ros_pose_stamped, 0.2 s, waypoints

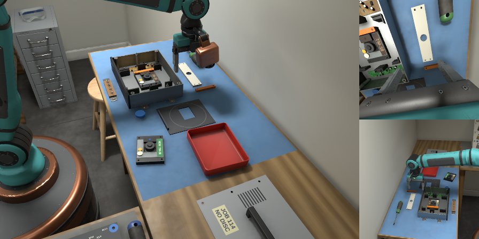R 706 -222 85, 0 0 -100, 99 -16 0, 92. Camera 195 -957 633, 40 62 -67, 85 -52 3
pose: {position: {x: 0.7060, y: -0.2221, z: 0.0855}, orientation: {x: -0.762, y: -0.648, z: 0.000, w: 0.000}}
gripper: {position: 0.0922}

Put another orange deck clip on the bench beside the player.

pose: {position: {x: 0.5998, y: -0.0943, z: 0.0817}, orientation: {x: -0.762, y: -0.647, z: 0.000, w: 0.000}}
